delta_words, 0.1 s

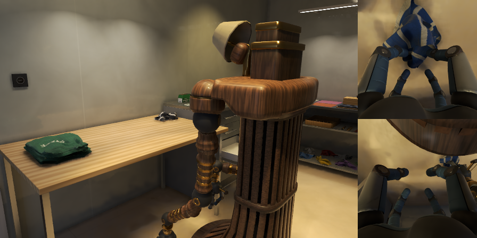R 208 940 1559, -13 98 12, -99 -13 -2, 70, tips 0 -45 179, 45 0 179, 0 45 179, -45 0 179. L -88 1260 1461, -6 99 11, -25 9 -97, 72, tips 0 46 179, 46 0 179, 0 -45 178, -46 0 179. Base. Camera 1319, 0 22 98, 100 0 0

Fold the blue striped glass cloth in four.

R right 0 open 1t500500500i500500500m500500500r500500500 L down 6 near 2 open 1t500499500i500500499m500500500r500500499 B500500500
